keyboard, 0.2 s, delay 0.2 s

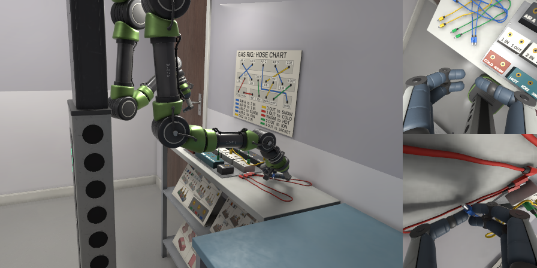R 313 462 1194, 13 71 70, -84 -30 46, 2, tips 0 -11 130, 12 12 131, -12 4 129. L -90 274 1562, -4 94 34, 79 24 -56, 16, tips 0 17 129, 12 -16 131, -12 -16 130. Base. Camera 1334, 1 24 97, 100 -3 0

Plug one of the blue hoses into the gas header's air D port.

R> d1 r7 s4 k1 x2 middle 0 -1 0 L> x1
